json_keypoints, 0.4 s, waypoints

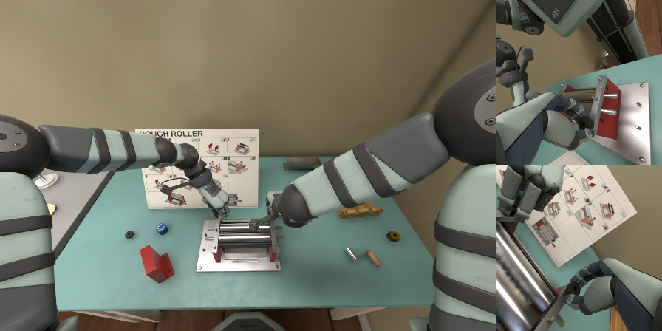R 422 -80 978, -1 -1 -100, 100 8 -1, 17, tips 12 25 104, 20 54 105, 5 54 105, -9 36 47. L 425 87 978, 0 -1 -100, 58 81 0, 16, tips 13 -25 104, 21 -54 105, 5 -53 105, -9 -36 47. Base. Camera 135 -1 1481, 70 -1 -71, -2 -100 0
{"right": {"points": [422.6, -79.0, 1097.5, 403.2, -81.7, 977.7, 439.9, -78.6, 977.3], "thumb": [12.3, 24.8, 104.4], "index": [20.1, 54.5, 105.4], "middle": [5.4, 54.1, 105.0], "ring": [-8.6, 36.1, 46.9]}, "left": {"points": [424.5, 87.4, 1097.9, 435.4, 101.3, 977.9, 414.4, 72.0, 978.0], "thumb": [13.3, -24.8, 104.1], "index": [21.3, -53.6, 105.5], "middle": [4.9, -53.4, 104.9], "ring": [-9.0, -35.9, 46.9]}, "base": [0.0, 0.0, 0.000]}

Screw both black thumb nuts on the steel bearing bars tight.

{"right": {"points": [423.1, -78.3, 1097.9, 414.2, -70.7, 978.0, 430.6, -85.4, 977.8], "thumb": [16.1, 45.8, 96.4], "index": [18.2, 43.2, 101.9], "middle": [5.1, 44.9, 101.4], "ring": [-8.6, 35.3, 47.3]}, "left": {"points": [424.1, 87.5, 1097.8, 435.5, 88.4, 977.9, 414.1, 85.3, 977.8], "thumb": [14.1, -43.2, 97.6], "index": [18.3, -42.1, 101.5], "middle": [5.0, -43.8, 100.9], "ring": [-9.1, -36.0, 46.8]}, "base": [0.0, -0.1, 0.000]}
